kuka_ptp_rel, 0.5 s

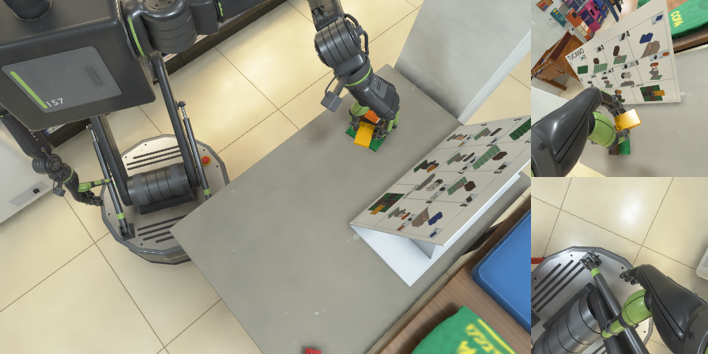R joints -45 13 -6 77 -133 23 -129, 8 -187 380, 2 78 -63, 27 -61 -74, 96, tips 15 -12 123, 21 106 124, 4 106 125, -13 107 122, -28 104 102. L joints 94 109 -81 120 63 -85 65, 313 559 934, 1 -3 -100, -57 -82 2, 26, tips 15 -25 124, 24 -66 126, 6 -66 125, -10 -43 56, -22 -42 51. Torso joints 314. Base. Camera 650 245 1624, -39 10 -92, 29 96 -2

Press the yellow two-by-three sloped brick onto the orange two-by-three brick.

R: PTP_REL {A1 0.07, A2 -0.01, A3 0.03, A4 -0.04, A5 -0.05, A6 0.11, A7 0.05}
L: PTP_REL {A1 3.54, A2 13.62, A3 -3.30, A4 -8.70, A5 12.02, A6 14.83, A7 -35.92}
L: GRIP(11.7)
